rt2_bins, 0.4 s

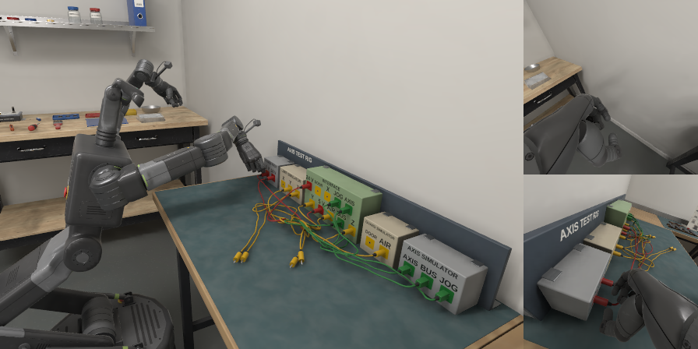R 665 -71 48, 36 -2 -93, -5 -100 0, 15, tips 17 26 107, 17 67 107, 6 44 77, -10 40 66, -22 40 59. L 437 317 270, 40 -27 -88, -56 -83 0, 14, tips 17 -27 107, 18 -67 108, 6 -44 74, -10 -40 66, -22 -39 59. Base. Camera 62 -1240 531, 43 83 -35, 89 -45 2

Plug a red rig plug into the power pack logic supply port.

0 112 128 135 128 128 128 217 128 128 128 128 128 128 128 128 127 128 128 128 128 128 128 128 128 128 128 128 128 219 128 128 128 128 128 128 128 128 128 128 128 128 128 128 128 128 128 128
